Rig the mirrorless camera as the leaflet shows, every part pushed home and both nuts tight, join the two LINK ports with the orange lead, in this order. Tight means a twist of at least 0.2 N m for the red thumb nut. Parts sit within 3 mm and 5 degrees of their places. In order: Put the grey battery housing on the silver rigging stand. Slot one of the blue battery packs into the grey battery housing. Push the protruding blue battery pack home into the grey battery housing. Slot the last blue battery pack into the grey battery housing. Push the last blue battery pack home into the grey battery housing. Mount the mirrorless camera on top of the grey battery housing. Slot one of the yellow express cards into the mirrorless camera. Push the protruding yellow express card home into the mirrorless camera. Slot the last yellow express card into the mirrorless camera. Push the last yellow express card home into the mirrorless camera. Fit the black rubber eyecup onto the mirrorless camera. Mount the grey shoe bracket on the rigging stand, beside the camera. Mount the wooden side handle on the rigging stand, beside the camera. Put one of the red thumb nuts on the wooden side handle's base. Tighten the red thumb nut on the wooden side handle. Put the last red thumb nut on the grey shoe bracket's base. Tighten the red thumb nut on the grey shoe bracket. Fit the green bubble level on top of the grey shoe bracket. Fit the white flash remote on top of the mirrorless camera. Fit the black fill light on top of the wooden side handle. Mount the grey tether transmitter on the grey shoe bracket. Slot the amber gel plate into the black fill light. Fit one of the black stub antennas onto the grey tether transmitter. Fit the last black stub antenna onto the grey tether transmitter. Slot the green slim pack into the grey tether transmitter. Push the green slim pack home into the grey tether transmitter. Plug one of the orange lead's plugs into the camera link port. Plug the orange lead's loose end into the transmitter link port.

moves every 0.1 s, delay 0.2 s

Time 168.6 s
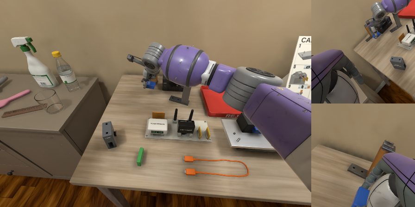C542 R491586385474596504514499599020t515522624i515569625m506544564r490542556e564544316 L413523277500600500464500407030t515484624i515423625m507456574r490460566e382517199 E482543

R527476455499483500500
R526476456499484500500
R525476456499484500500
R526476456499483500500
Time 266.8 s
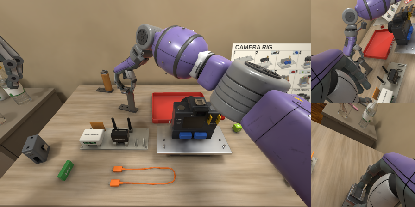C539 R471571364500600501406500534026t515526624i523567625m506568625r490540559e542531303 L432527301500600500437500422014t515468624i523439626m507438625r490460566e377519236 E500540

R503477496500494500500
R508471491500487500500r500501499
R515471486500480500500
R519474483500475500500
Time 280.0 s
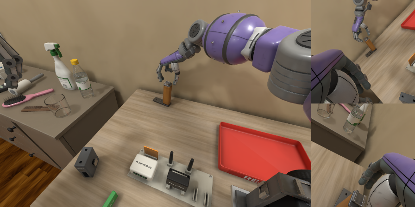C539 R514570381500600500415500553050t515515624i524579625m506580625r490540566e562519302 L432526301500600500437500422014t515468624i523439626m507438625r490460566e377519236 E500540

R500513501500499501500
R500514500
R500512500
R500508500
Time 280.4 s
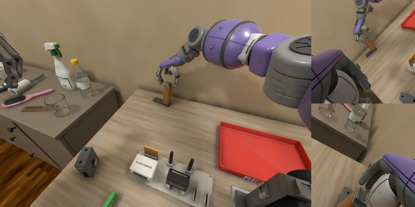C539 R514576381500600500415500552050t515515624i524579625m506580625r490540566e562522302 L432526301500600500437500422014t515468624i523439626m507438625r490460566e377519236 E500540

R500507500
hold
hold
hold
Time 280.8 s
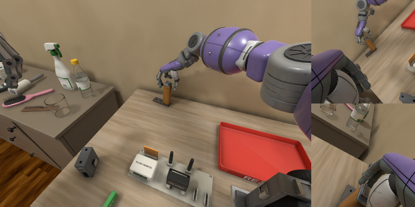C539 R514579381499600500415499552050t515515624i524579625m506580625r490540566e562524302 L432526301500600500437500422014t515468624i523439626m507438625r490460566e377519236 E500540

Rt500504500i500497500m500498500
Rt500506500i500495500m500496500
Rt500506500i500495500m500496500
Rt500505500i500495500m500496500
Rt500504500i500495500m500496500
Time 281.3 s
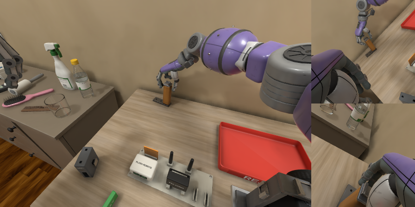C539 R514579381499600500415499552043t515519624i524576625m506577625r490540566e562524302 L432526301500600500437500422014t515468624i523439626m507438625r490460566e377519236 E500540

Rt500504500i500495500m500496500
Rt500499500i500495500m500496500
Ri499500500m500496501
Ri500501500m500496501
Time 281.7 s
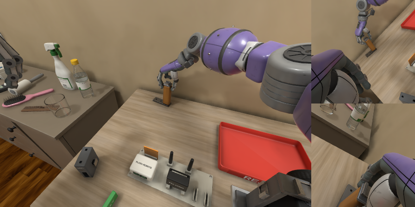C539 R514579381499600500415499552035t515522625i524571625m506572625r490540566e562524302 L432526301500600500437500422014t515468624i523439626m507438625r490460566e377519236 E500540

Ri500501500m500495500
Rt500505499i500497499m500498499
Rt501517496i499491498m500493497r500500498
Rt502527493i499487497m500489496r500500497
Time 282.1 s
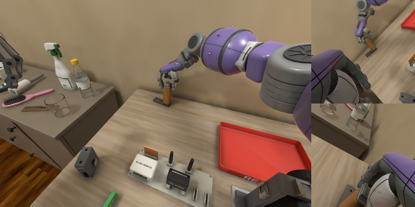C539 R514579381499600500415499552035t515520625i524571626m506569626r490540566e562524302 L432526301500600500437500422014t515468624i523439626m507438625r490460566e377519236 E500540

Rt502529492i499487497m499487495
Ri499486497m499486495r500500497
Rt503528491i498486496r500500497
hold
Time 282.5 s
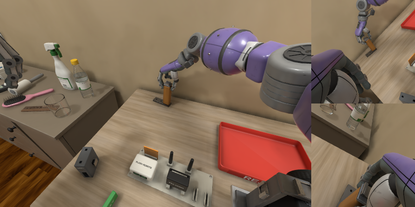C539 R514579381499600500415499552030t515523624i524568625m506568625r490540563e562524302 L432526301500600500437500422014t515468624i523439626m507438625r490460566e377519236 E500540

Rr500500497
hold
R500499500
R500494500r500501498
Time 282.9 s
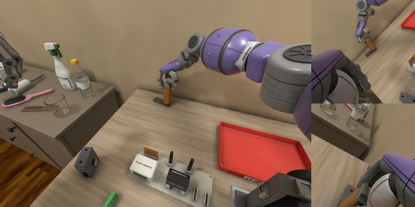C539 R514579381499600500415499552030t515523624i523568625m506568625r490540559e562524302 L432526301500600500437500422014t515468624i523439626m507438625r490460566e377519236 E500540

R500486500
R500474498
R500466495r500501499
R500457490e511471494 Le500500500
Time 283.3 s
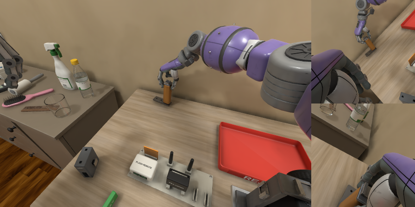C539 R514575381499600500415499552030t515523624i523568625m506568625r490541557e562521302 L432526301500600500437500422014t515468624i523439626m507438625r490460566e377519236 E500540

R500455486e513467492
R500452484r499502499
R500451484
R500452484
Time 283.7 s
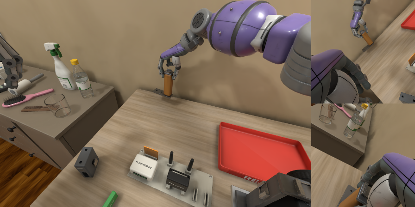C539 R514558377500600500415499552030t515523624i523568625m506568625r490542556e567509299 L432526301500600500437500422014t515468624i523439626m507438625r490460566e377519236 E500540

R500455485
R500464488
R500474491e500484494
R500486495
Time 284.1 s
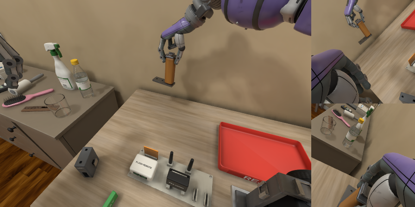C539 R514539370500600501415499552030t515523624i523568625m506568625r489544555e570500295 L432526301500600500437500422014t515468624i523439626m507438625r490460566e377519236 E500540

hold
hold
hold
B499500501
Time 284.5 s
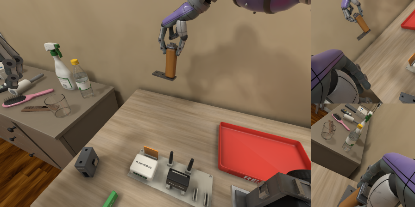C539 R514534369500600500415499552030t515523624i523569625m506568625r489544555e570497294 L432526301500600500437500422014t515468624i523439626m507438625r490460566e377519236 E500540

B495498509
B487494524
B479490542
B472486557
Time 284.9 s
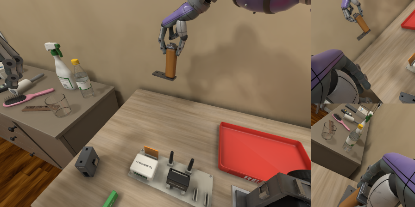C539 R514534369500600500415500552030t515523624i523568625m506568625r489544555e570497293 L432527301500600500437500422014t515468624i523439626m507438625r490460566e377519233 E500540

B467483566
B466483569
B467483567
B472485559
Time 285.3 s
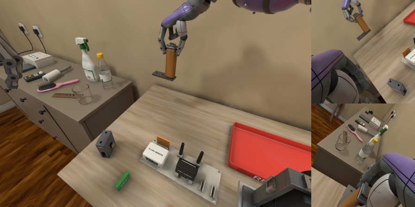C539 R514534369500600500415500552030t515523624i523569625m506568625r489544555e569497294 L432526301500600500437500422014t515468624i523439626m507438625r490460566e377519230 E500540

B478489545
B485493531
hold
R499500502
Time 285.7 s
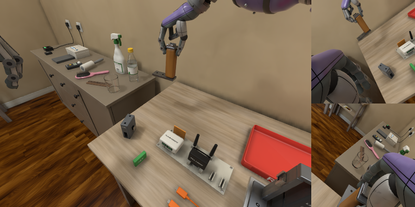C539 R514534369500600500415500552030t515523624i523569625m506568625r489544555e570497295 L432526301500600500437500422014t515468624i523439626m507438625r490460566e377519234 E500540

hold
hold
hold
hold
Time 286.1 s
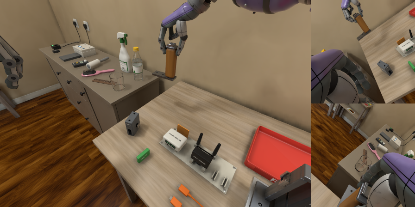C539 R514534369500600500415500552030t515523624i523569625m506568625r489544555e570497294 L432526301500600500437500422014t515468624i523439626m507438625r490460566e377519235 E500540

hold
hold
hold
hold
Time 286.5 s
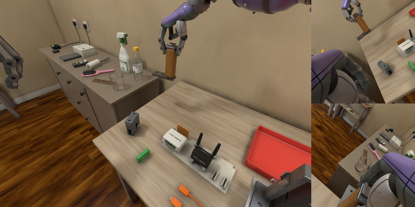C539 R514534369500600500415499552030t515523624i523569625m506568625r489544555e570497294 L432526301500600500437500422014t515468624i523439626m507438625r490460566e377519236 E500540

Rt502528491i498485495 B496499497
B487495488
B474490475
B461485463
B450482454
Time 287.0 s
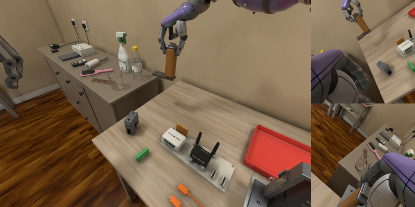C539 R514535369500600500415500552030t515523624i523568625m506568625r489544555e573497291 L432527301500600500437500422014t515468624i523439626m507438625r490460566e379519234 E500540

B442479447
B440479445
B441479445
B444480448
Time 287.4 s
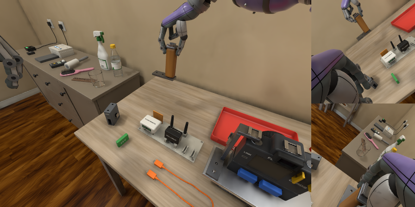C539 R514534369499600500415499552030t515523624i523568625m506568625r489544555e573497290 L432526301500600500437500422014t515468624i523439626m507438625r490460566e379519235 E500540

B450482453
B458485461
B470489472
B484494485
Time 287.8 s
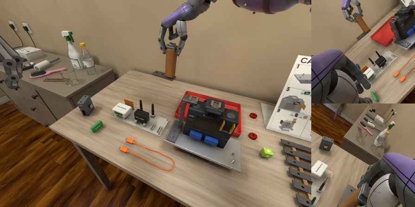C539 R514534369499600500415499552030t515523624i523568625m506568625r489544555e572497292 L432526301500600500437500422014t515468624i523439626m507438625r490460566e378519236 E500540

hold
hold
hold
hold
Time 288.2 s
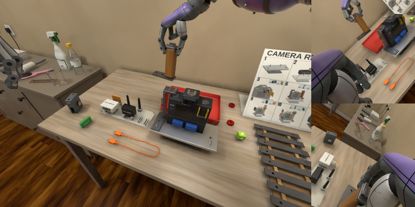C539 R514534369499600500415499552030t515523624i523568625m506568625r489544555e570497295 L432526301500600500437500422014t515468624i523439626m507438625r490460566e377519236 E500540

hold
hold
hold
R500488500500497500500
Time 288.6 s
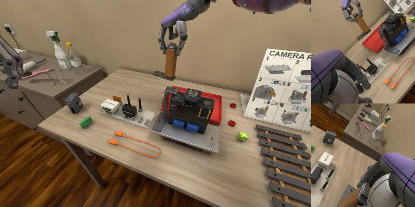C539 R514534369499600500415499552030t515523624i523568625m506568625r489544555e570497294 L432526301500600500437500422014t515468624i523439626m507438625r490460566e377519236 E500540

R501475498500492500500
R505465488500485500500
R511466477500478500500
R518476465500475500500
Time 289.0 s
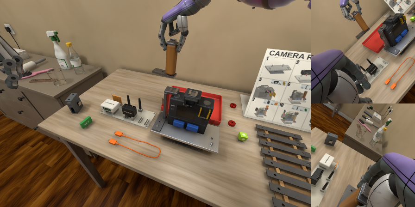C539 R514528368499600500411499545030t515523624i523568625m506568625r489544555e567496295 L432526301500600500437500422014t515468624i523439626m507438625r490460566e377519236 E500540

R523487456500474500500
R526495452499473500500
R526499452499474500500
R525501451499474500500
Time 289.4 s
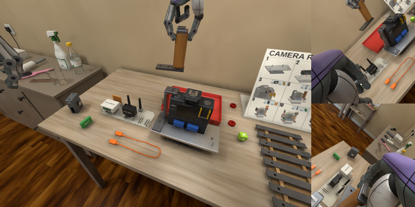C539 R522519353499600501401499511030t515523624i523568625m506568625r489544555e578495291 L432526301500600500437500422014t515468624i523439626m507438625r490460566e377519236 E500540

R525500451499474499500e532507483
R525500451499474499500e527503484
R525501450499474500500
R525504454499473500500
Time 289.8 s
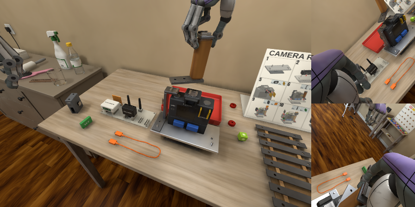C539 R533519333500600501403500474030t515523624i523568625m506568625r489544555e592498284 L432526301500600500437500422014t515468624i523439626m507438625r490460566e377519236 E500540

R525509459499472500500
R524519471499471499500e513512494
R523530484498471499500e508511497
R519539502498474499500e499514507
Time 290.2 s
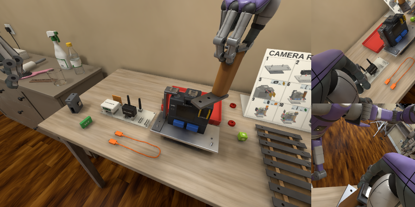C539 R543521316499600501420500440030t515523624i523568625m506568625r489544555e600502279 L432526301500600500437500422014t515468624i523439626m507438625r490460566e377519236 E500540

R515545516499477500500e492518515
R512547524499479500500e487520518
R510547525500481499500e484515518
R506543521500485499500e486514514
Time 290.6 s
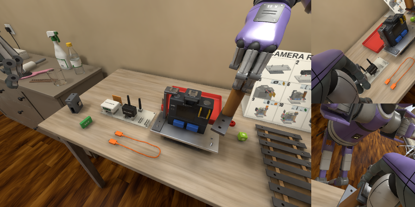C539 R551538318499600499446499416030t515523624i523568625m506568625r489544555e598509284 L432526301500600500437500422014t515468624i523439626m507438625r490460566e377519236 E500540

R502537515501490500500e490514511
R499527509501495500500e494511507
R497517504
R497507501
